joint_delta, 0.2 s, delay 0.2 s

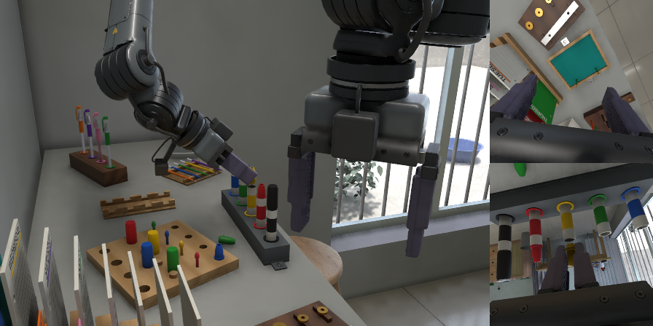R joints 13 54 -68 77 -65 12 -39, 110 -290 120, -52 53 -67, -72 -70 0, 13. L joints 15 -9 -29 77 -6 -95 36, 463 -12 239, 0 0 -100, 0 100 0, 94. Torso joints 699. Base. Camera 860 63 442, -85 -40 -34, -43 90 1

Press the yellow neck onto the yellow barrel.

R498498500499506496501487 B500500500
